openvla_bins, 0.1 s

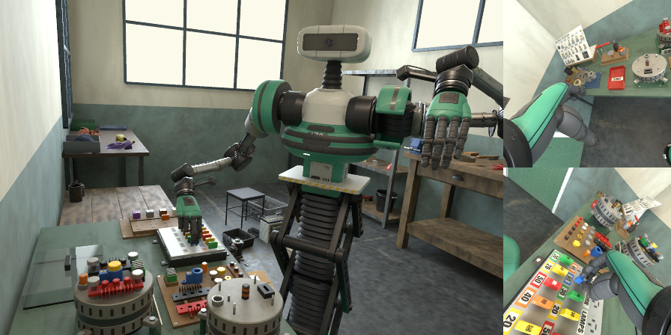R -188 229 1127, -3 99 14, 40 14 -91, 2, tips 15 39 124, 24 55 126, 7 56 125, -10 42 56, -22 42 51. L 363 -21 703, -6 97 22, 49 -16 86, 96, tips 15 12 123, 21 -106 124, 4 -106 125, -13 -107 122, -28 -104 102. Base. Camera 554, 6 -97 -22

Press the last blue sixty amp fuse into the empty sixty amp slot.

128 130 129 128 128 128 0 128 129 126 127 127 127 128 128 127 128 128 128 128 128 128 128 128 128 128 128 128 255 128 128 128 128 128 128 128 128 128 128 128 128 128 128 128 128 128 128
